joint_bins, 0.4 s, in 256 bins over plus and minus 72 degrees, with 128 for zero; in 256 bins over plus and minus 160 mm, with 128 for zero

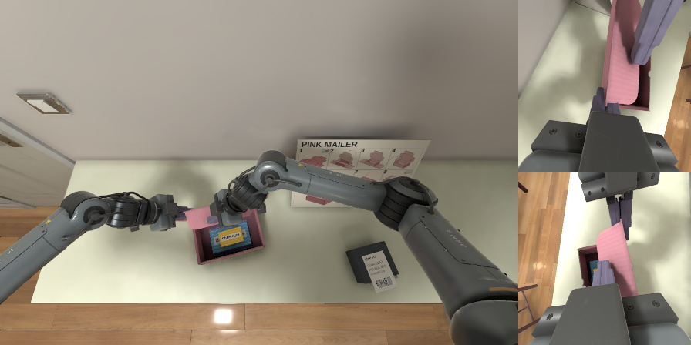R joints 46 20 -72 94 -59 -20 49, 387 94 210, -4 58 -81, 100 3 -3, 0. L joints 48 54 -78 97 -47 3 31, 427 167 179, 3 -59 -81, -100 0 -4, 6. Torso joints 720. Base. Head -12 68. Camera 216 -12 928, 37 -8 -92, -21 -98 0

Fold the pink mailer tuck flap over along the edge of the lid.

131 132 132 141 119 127 140 0 128 128 128 128 128 128 128 1 128 128 128 128 128 128
